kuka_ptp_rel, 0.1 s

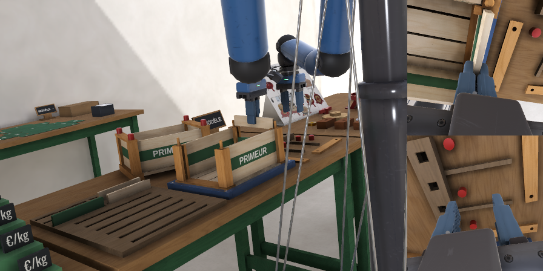R joints 33 8 97 0 -106 55, 418 -439 124, 0 0 -100, -100 -2 0, 46. L joints -53 23 80 -3 -100 53, 394 -175 139, 6 0 -100, 2 -100 0, 7. Torso joints 800. Base. Camera -489 939 383, 69 -70 -19, -72 -68 -13

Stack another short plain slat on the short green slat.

L: PTP_REL {A1 -0.02, A2 0.04, A3 -0.20, A4 0.00, A5 0.15, A6 0.03}
L: GRIP(0.0)
